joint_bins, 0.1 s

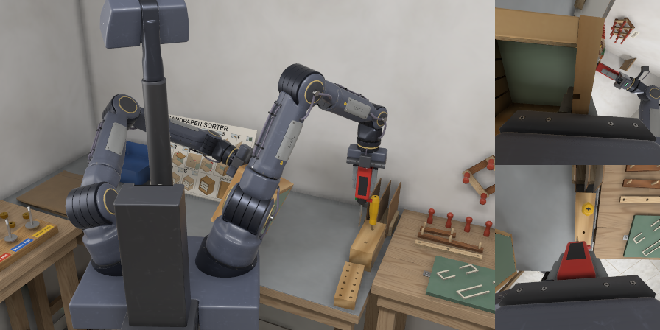R joints 14 12 -40 91 -5 65 -33, 301 -549 274, -2 1 -100, -32 -95 0, 42. L joints -12 67 31 80 32 46 3, 394 -254 251, -40 -84 -36, 19 -46 87, 15. Torso joints 581. Base. Camera -1112 -225 1019, 90 2 -43, 2 -100 0

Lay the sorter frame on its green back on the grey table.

132 132 128 130 132 122 126 74 117 123 111 119 121 137 155 0 128 128 128 128
